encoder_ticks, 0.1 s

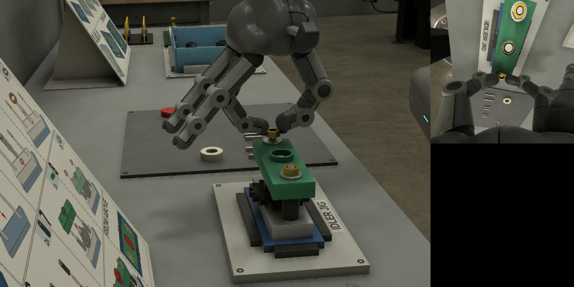R joints -58 7 -22 121 -13 61 -6, 394 253 972, 0 0 -100, 92 39 0, 10, tips 0 -18 159, 30 125 157, 0 15 161, -30 125 157. Torso joints 696. Camera 372 994 1231, 12 -93 -35, -99 -12 -2
1392,2133,1800,3427,1903,2738,1984,10,0,-18,159,30,125,157,0,15,161,-30,125,157,696

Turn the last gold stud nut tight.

1380,2134,1786,3428,1905,2737,2194,0,0,-17,157,30,121,160,0,11,158,-30,122,159,696
